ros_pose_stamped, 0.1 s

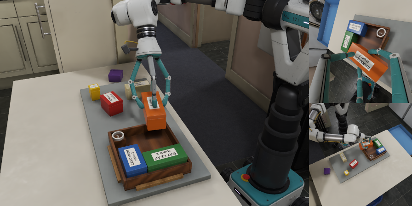R 573 -78 152, 17 50 -85, -29 -80 -52, 54, tips 0 -28 198, 33 16 199, -33 15 199. Base. Camera 920 570 645, -40 -73 -55, -88 48 -1
pose: {position: {x: 0.5730, y: -0.0780, z: 0.1520}, orientation: {x: -0.947, y: 0.167, z: -0.043, w: 0.269}}
gripper: {position: 0.0543}
thumb: {thumb_x: 0.0000, thumb_y: -0.0278, thumb_z: 0.1976}
index: {index_x: 0.0333, index_y: 0.0155, index_z: 0.1990}
middle: {middle_x: -0.0328, middle_y: 0.0152, middle_z: 0.1988}
base: {forward: 0.0000, left: 0.0000, turn_left: 0.000}

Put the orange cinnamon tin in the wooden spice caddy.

pose: {position: {x: 0.5731, y: -0.0528, z: 0.1529}, orientation: {x: -0.956, y: 0.097, z: -0.023, w: 0.276}}
gripper: {position: 0.0393}
thumb: {thumb_x: 0.0000, thumb_y: -0.0276, thumb_z: 0.1976}
index: {index_x: 0.0219, index_y: 0.0125, index_z: 0.1972}
middle: {middle_x: -0.0213, middle_y: 0.0123, middle_z: 0.1970}
base: {forward: 0.0001, left: -0.0002, turn_left: 0.000}
